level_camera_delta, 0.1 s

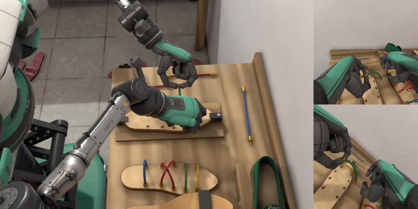R 47 827 469, 11 99 0, 99 -11 12, 8, tips 17 31 106, 18 63 107, 6 44 74, -10 40 66, -21 39 59. L 35 808 558, 5 70 -71, -100 0 -8, 1, tips 18 -34 106, 19 -56 107, 6 -45 65, -10 -42 57, -22 -41 52. Base. Camera 1813, -3 84 54, 100 3 0

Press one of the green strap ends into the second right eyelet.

R500500500t500499500i500500501m500500500r500500500l500500499 L500500500500500500499t500496498i500504498m500500500r500500500l501501501 B500500500
